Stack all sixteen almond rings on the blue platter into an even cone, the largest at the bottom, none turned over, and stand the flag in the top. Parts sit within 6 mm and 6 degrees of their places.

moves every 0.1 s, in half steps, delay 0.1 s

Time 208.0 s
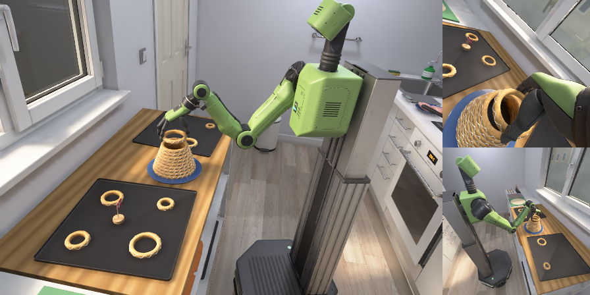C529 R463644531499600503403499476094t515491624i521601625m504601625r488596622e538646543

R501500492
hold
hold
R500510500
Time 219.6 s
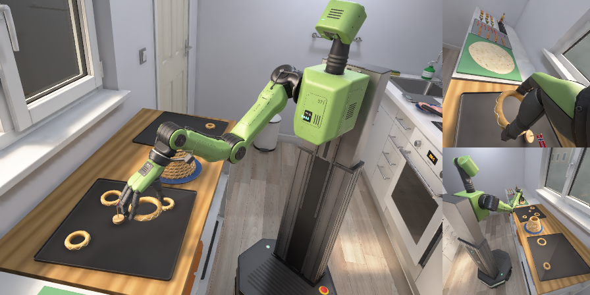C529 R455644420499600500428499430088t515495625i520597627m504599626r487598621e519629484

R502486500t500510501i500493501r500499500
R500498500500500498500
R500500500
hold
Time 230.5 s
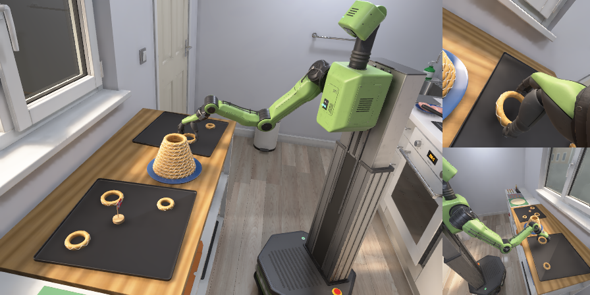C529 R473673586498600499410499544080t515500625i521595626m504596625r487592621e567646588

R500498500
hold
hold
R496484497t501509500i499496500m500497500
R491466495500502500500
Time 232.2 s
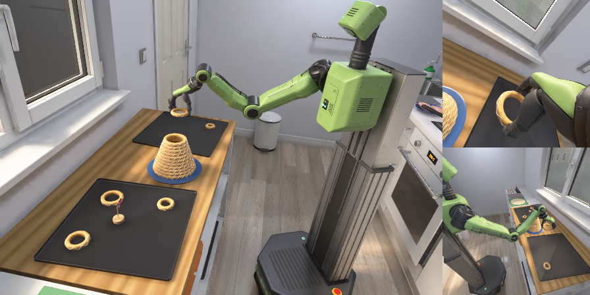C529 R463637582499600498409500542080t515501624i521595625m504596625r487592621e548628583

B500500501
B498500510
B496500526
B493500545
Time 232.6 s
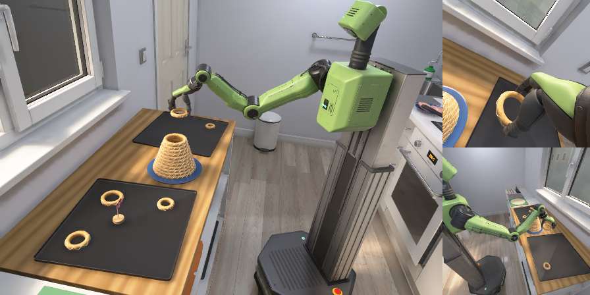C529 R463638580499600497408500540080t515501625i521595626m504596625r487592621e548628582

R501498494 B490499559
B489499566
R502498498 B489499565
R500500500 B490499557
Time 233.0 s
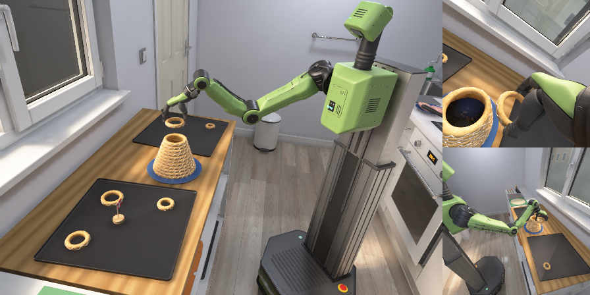C529 R461637549499600497403500524080t515501625i521595626m504596625r487592621e545628568

R500502502500500500500 B492500544
R500500502 B495500527
hold
R500500502
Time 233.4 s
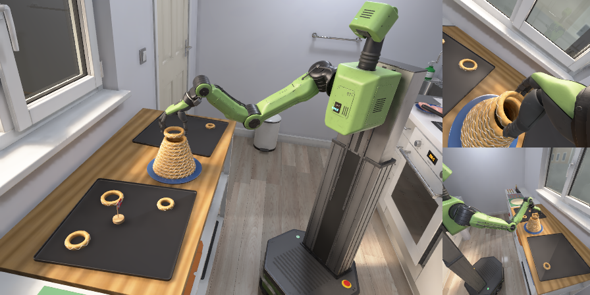C529 R463637529500600497401500513080t515501625i521595626m504596625r487592621e544628555

hold
R500500500
Rt501508500i499496500
hold
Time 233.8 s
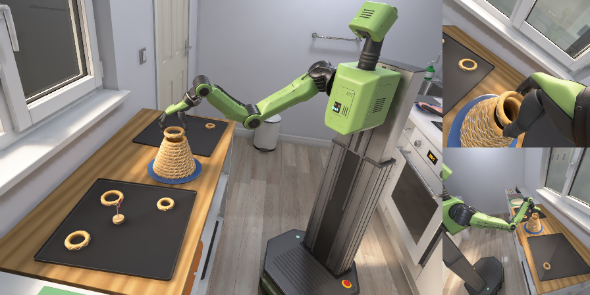C529 R463638530500600497401500513080t515501625i521595626m504596625r487592621e544628555

hold
hold
hold
R501512494
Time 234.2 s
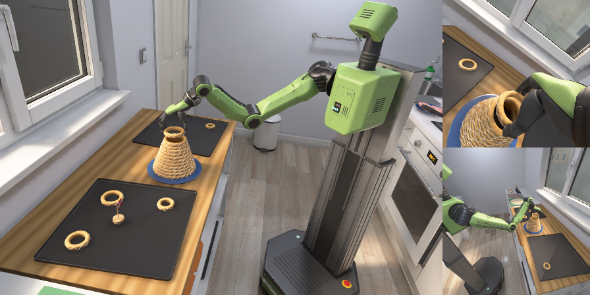C529 R463638530500600497401500514080t515501624i521595625m504596625r487592621e544628556

R501524492500498500500
R501528494
R500522498
R500512500
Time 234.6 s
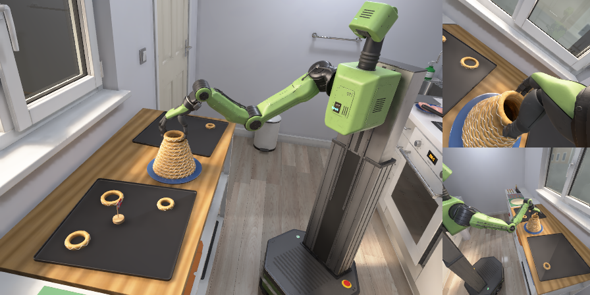C529 R463642529500600497401500513080t515501624i521595625m504596625r487592621e545630555

hold
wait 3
R502502498
hold
hold
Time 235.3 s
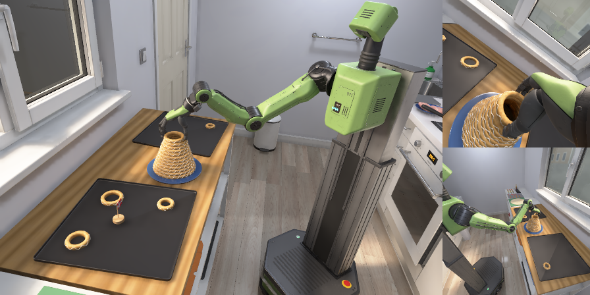C529 R463643529500600497401500513080t515501624i521595625m504596625r487592621e546631556

hold
Rt500504500i500498500m500498500
Rt500501500i500501500m500500501
Rt500499500i500502500m500502500r500502500
Rt500497500i500503500m500503500r500503500
Rt500496500i500503500m500504499r500505500
Rt500491500i500505501m500507500r500510500
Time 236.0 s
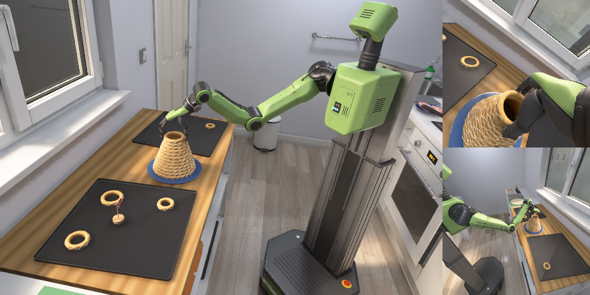C529 R463643529500600497401500512084t515499624i521597625m504598625r487593621e546631556

Ri500504500
Ri500504500m500503501r500507500
hold
R500500500m500499500
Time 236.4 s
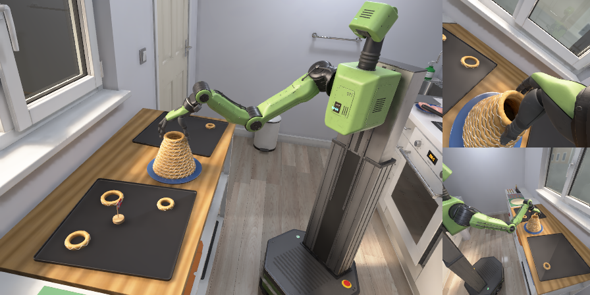C529 R463643529500600497401500512096t515490624i521603625m504605625r487603622e546631556

R500490500
R500474500
R500460500
R500458500
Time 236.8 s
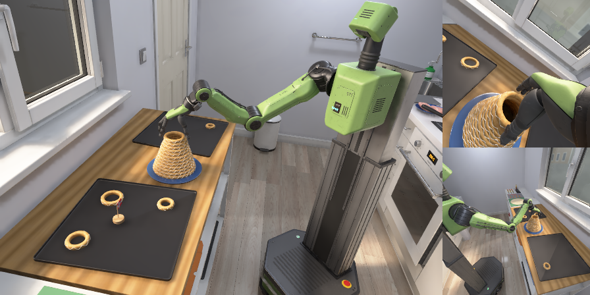C529 R463641529500600497401500513096t515490624i521604625m504604625r487604622e545630555

R500468500
R500486500
hold
hold
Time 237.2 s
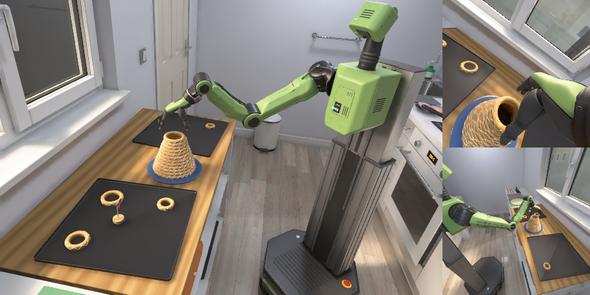C529 R463634529500600497401500513096t515490624i521604625m504604625r487604622e543627555

hold
B507500503
B520500507
B535500509
B546500510
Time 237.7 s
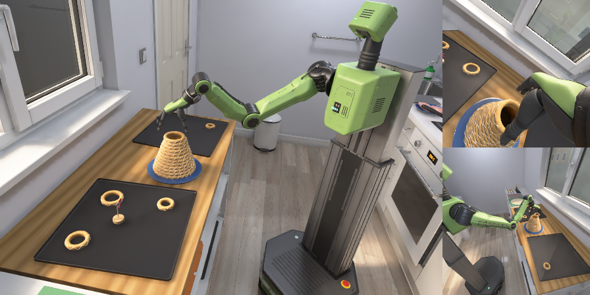C529 R461634525499600497401500511096t515490624i521604625m504604625r487604622e539627551

B554500514
B559500517
B560501519
R500498498 B556501520
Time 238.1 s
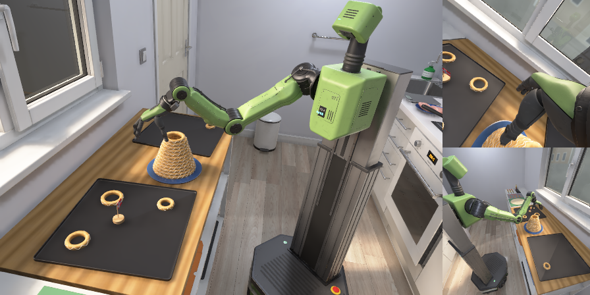C529 R441635504500600497400500506096t515490624i521604625m504604625r487604622e519627534

B549500516
B540500512
B529500511
B515500507
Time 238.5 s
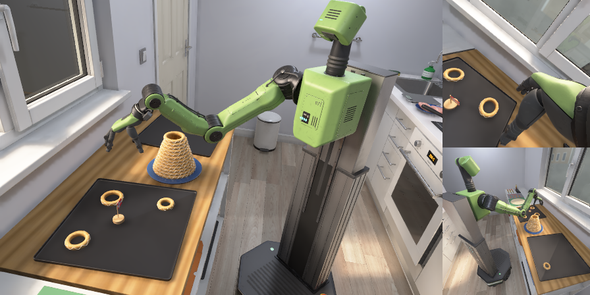C529 R423635482500600497400501501096t515490624i521604625m504604625r487604622e500627516

hold
hold
hold
hold
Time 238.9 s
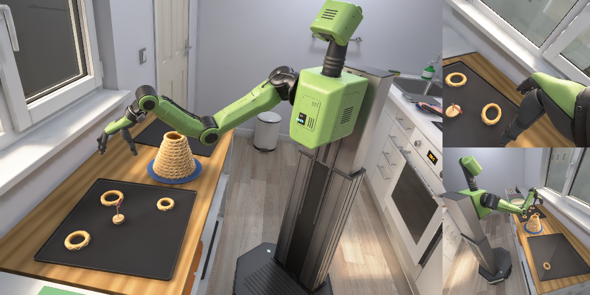C529 R421634478500600497400500501096t515490624i521604625m504604625r487604622e497627513

hold
hold
hold
hold
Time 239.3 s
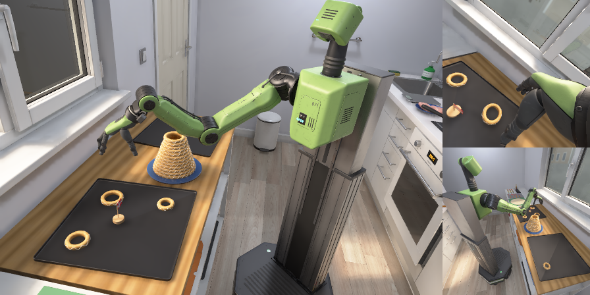C529 R421635477500600497400500500096t515490624i521604625m504604625r487604622e497627512

hold
R498504498500500500500t500502501i500499501r500499500
R496518497t500505501i500498501m500499500r500496500
R493538495500498500500t500514503i500493502m500497500
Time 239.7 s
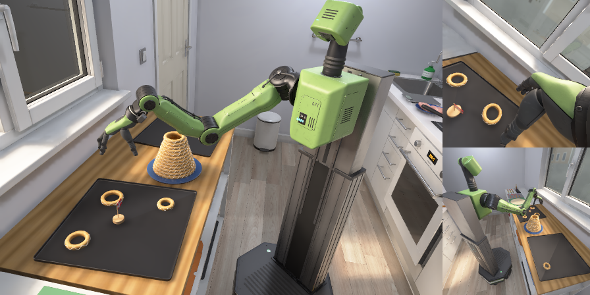C529 R421635477500600497400500500096t515490624i521604625m504604625r487604622e497627512

R485560492500496500500t500503501i500498500m500499500r500498500
R481578489502494500500t500512502i500494501m500496500
R480590487502492502500t500494498i500501499m500498500
R478594487500492502500t500503500i500497501m500497500
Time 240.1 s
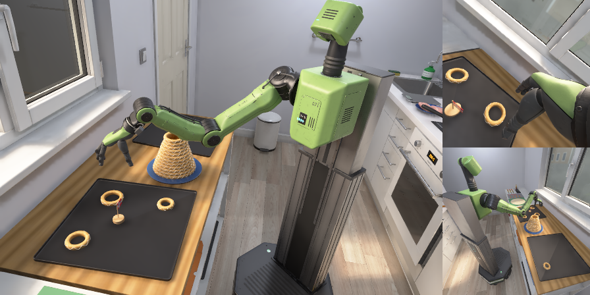C529 R418647476500600498400500497086t515499626i521599626m504602625r487601622e500630512

R479590489500494502500t500492498i500503499m501500500
R479582489500494502500t500495499m501500500
R483566492500494502500m500501500
R489546492500496502500
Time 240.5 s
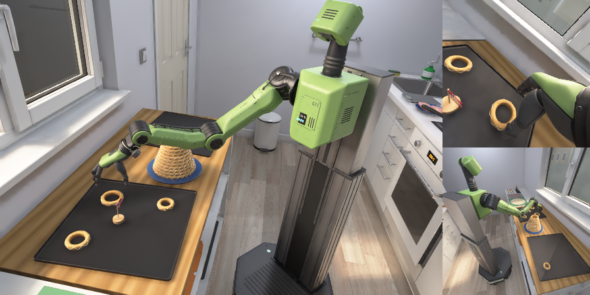C529 R413667473500600498400500492088t515496625i521599626m504600625r487601622e502632511

R497524495
hold
hold
hold
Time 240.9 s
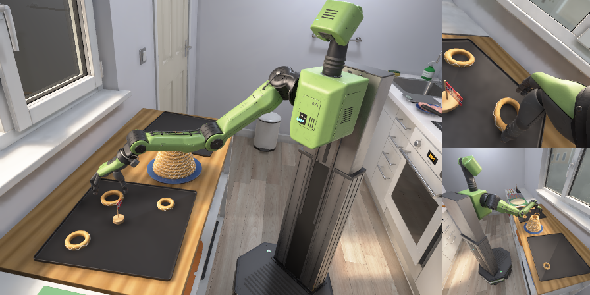C529 R412673472499600498401499490091t515494624i521600625m504600625r487601622e502632510

hold
hold
hold
R498498502
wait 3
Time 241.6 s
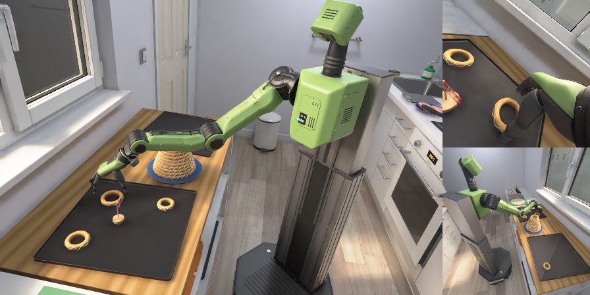C529 R411673473499600498401499490091t515494624i521600625m504600625r487601622e502632510

R502510498500498500500
R502520498
R500524500
R500522500
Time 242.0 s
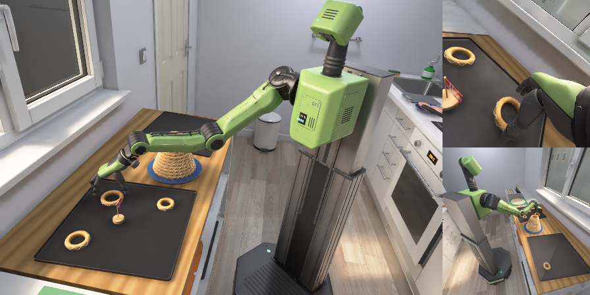C529 R411675472499600498401499489091t515494624i521600625m504600625r487601622e502632510

R500520500500498500500
R500520500
R500512500
hold
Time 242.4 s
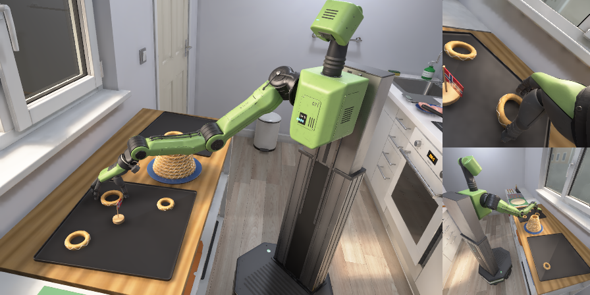C529 R411680472499600498401499488091t515494624i521600625m504600625r487601622e502632510

hold
Rt500508500i500491500m500492500r500492500
Rt500512500i500488500m500488500r500488500
Rt500511500i500488500m500488500r500488500
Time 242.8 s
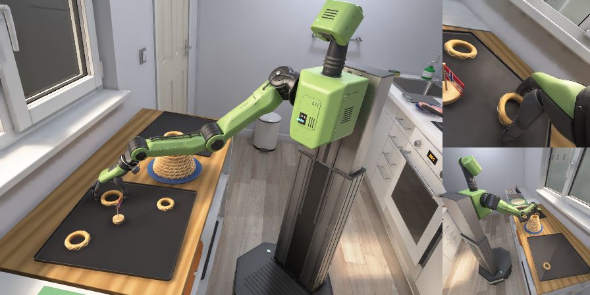C529 R411680472499600498401499488083t515498625i521595626m504597625r487597622e502632510

Rt500499500i501500500m501500500r500495500
Rt500503501i500499501m500503500
Rt500509501i500497501m500503500
Rt500511500i500494500m500497500r500498500
